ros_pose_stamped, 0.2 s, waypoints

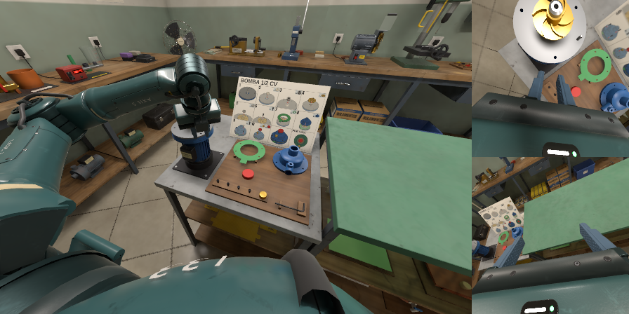R 214 -502 483, 86 4 -50, -4 -99 -14, 110. L 461 278 216, 33 26 -91, 65 -76 1, 25. Base. Head 20 42. Camera 108 29 498, 69 26 -68, 35 -94 0
right_pose: {position: {x: 0.2143, y: -0.5020, z: 0.4829}, orientation: {x: -0.865, y: 0.051, z: -0.495, w: 0.053}}
right_gripper: {position: 0.1100}
left_pose: {position: {x: 0.4609, y: 0.2783, z: 0.2163}, orientation: {x: -0.916, y: -0.339, z: -0.202, w: 0.067}}
left_gripper: {position: 0.0255}
base: {forward: 0.0000, left: 0.0000, turn_left: 0.000}
head: {pan: 0.355, tilt: 0.741}

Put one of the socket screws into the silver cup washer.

right_pose: {position: {x: 0.2141, y: -0.5019, z: 0.4829}, orientation: {x: -0.865, y: 0.051, z: -0.496, w: 0.054}}
left_pose: {position: {x: 0.4515, y: 0.2601, z: 0.1868}, orientation: {x: -0.853, y: -0.498, z: -0.136, w: 0.075}}
left_gripper: {position: 0.0205}
base: {forward: -0.0001, left: 0.0002, turn_left: 0.000}
head: {pan: 0.353, tilt: 0.741}
